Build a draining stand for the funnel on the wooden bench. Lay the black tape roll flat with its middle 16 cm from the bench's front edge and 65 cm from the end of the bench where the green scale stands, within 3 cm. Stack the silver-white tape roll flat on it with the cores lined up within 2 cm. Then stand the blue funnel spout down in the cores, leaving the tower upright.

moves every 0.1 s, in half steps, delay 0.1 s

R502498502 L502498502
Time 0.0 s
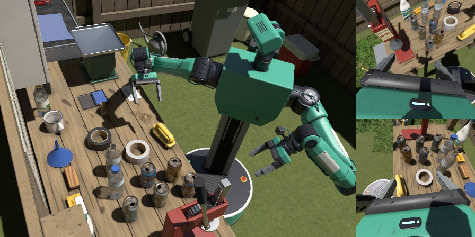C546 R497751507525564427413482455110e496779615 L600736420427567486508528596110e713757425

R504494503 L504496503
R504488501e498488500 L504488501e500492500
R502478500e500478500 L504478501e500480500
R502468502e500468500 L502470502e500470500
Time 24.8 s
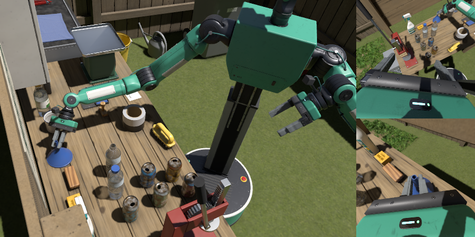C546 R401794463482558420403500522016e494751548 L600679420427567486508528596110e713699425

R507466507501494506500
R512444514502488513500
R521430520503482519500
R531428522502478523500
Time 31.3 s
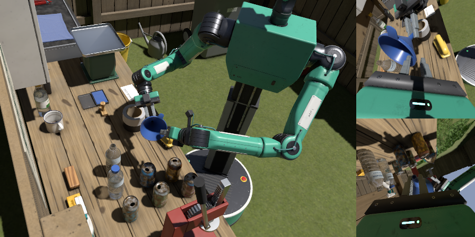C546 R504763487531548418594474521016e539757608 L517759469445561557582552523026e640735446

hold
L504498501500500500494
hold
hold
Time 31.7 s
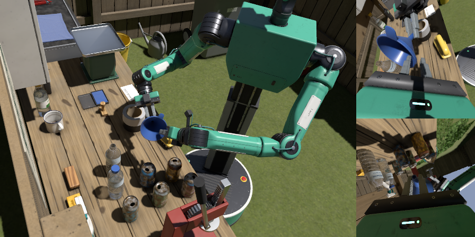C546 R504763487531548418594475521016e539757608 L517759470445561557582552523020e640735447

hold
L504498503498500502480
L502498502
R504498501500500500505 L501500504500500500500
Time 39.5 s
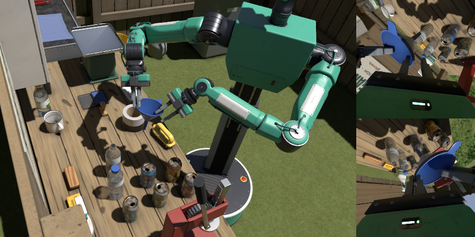C546 R486729474513577438598480496007e481720595 L511731467429567482562550440031e632706434

L536468492515496505500
R503498505 L523484474525492507500
R500504514498506498500 L515494464532492506500
R497510528499510496500 L511496459532492506500
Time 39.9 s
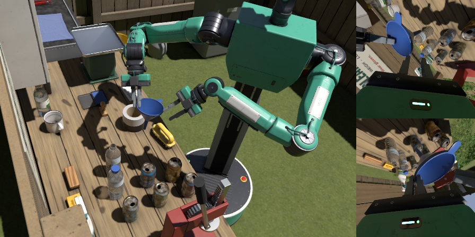C546 R486729475513577438598480496007e481720595 L517726463427567488563560451031e639707430

R493520552499518496500 L509498459532492506500
R489528573499526494500 L509496461533490508500
R487532587499530492500 L511496461533490508500
R484536591500532490500 L511496461531492508500e526532505
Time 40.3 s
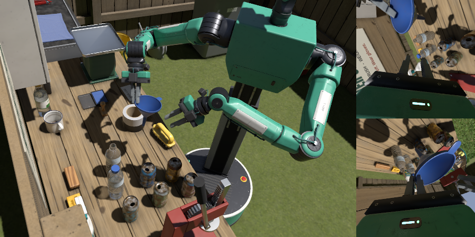C546 R484734487506576435595475480007e494730605 L518726454424565500563573472031e647712429

R484538593500534490500 L508498465529492507500
R482538592498534489500 L506498468526492505500
R481538594497534491500 L506498479518496503500
R483540595499534492500 L504496487509498504500
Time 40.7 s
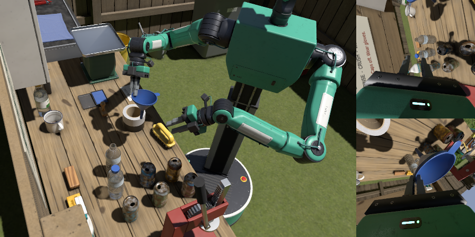C546 R479743508496575434585467458007e518739619 L520725446421561509561579492031e652718430

R484540593500534490500
R482540592500534490500 L504498501
R483544586499532492500
R486544577499530492500
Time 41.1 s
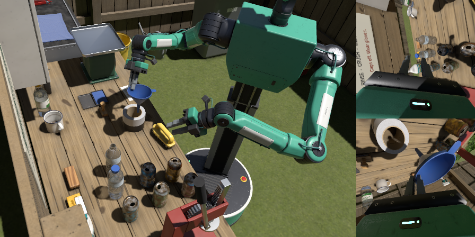C546 R475753528484575436568461438007e542741627 L520725445421560510560580494031e653719430

R491540553499524492500
R497532528499518496500
R500520512
hold
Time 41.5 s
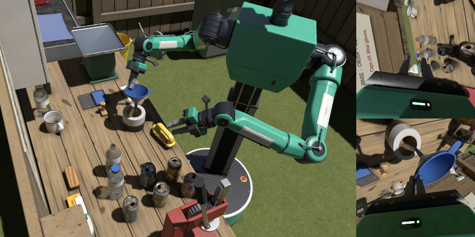C546 R473761538478576438555458428007e556742628 L520725445421560510560580494031e653719430

R502496500500500500500
hold
hold
R500520502504498499500
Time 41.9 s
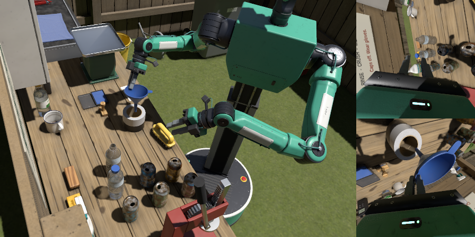C546 R473762538478576439555458428007e557742628 L520725445421560510560580494031e653719430

R498544502508498499500
R498564502508498499500
R497576504508498499500
R499570504
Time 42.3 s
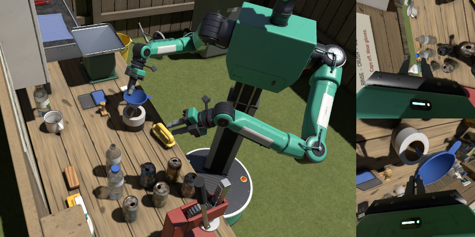C546 R472773538479579442556461427007e556743627 L520725445421560510560580494031e653719430

R502558502
R504544503
R504530503
R502516500
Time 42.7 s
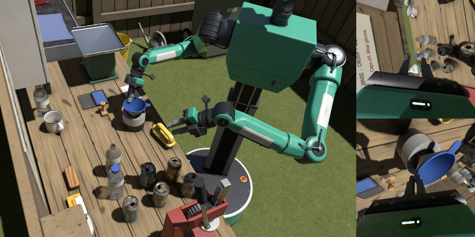C546 R472785539480580443556462426007e559746624 L520725445421560510560580494031e653719430

R502506500500500500516
R504500499
R506496499
R506496499
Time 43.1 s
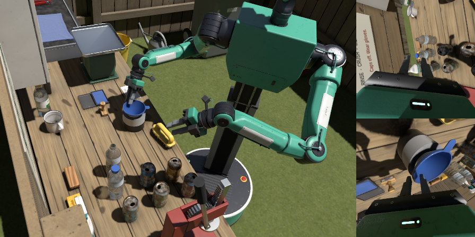C546 R472787538480580443556462426023e559747623 L520725445421560510560580494031e653719430

hold
hold
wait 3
R506480511
R510462522
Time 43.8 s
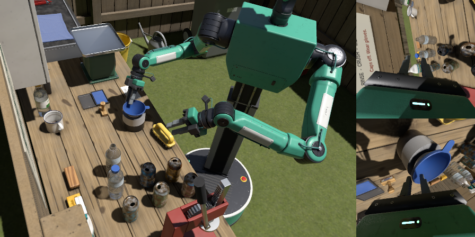C546 R472787538480580443556462426023e559747623 L520725445421560510560580494031e653719430

R513450529
R512444533500500500540
R514436535500498500540e511476520
R516426535500498500540e520496502
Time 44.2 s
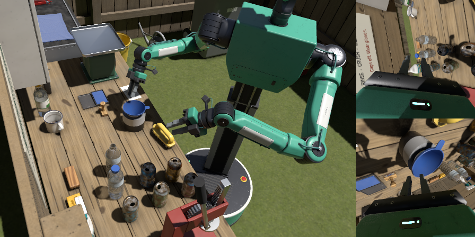C546 R474777544479580444556462426027e561741629 L520725445421560510560580494031e653719430

R516420537500500500522e520500500
R516420535e516508493
R513438529e507508495
R509460520e500498502
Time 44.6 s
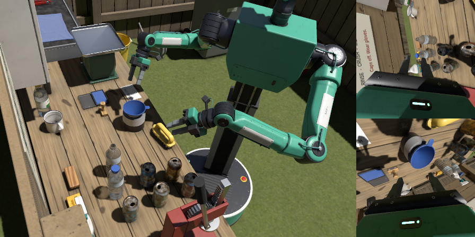C546 R478758552480580444557463427071e566741629 L520725445421560510560580494031e653719430

R504478511
hold
hold
hold
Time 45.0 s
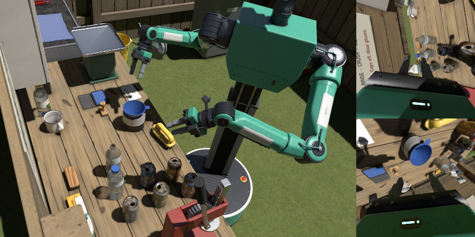C546 R478755554480580444556462427071e566740629 L520725445421560510560580494031e653719430

R504498501
hold
hold
hold
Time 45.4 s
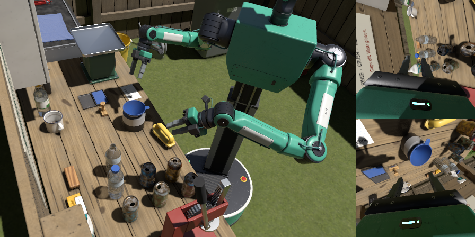C546 R478755554480580443556462427071e566740629 L520725445421560510560580494031e653719430

hold
hold
hold
hold
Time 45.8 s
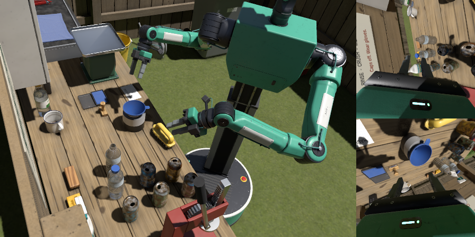C546 R478755554480580443556462427071e566740629 L520725445421560510560580494031e653719430

done
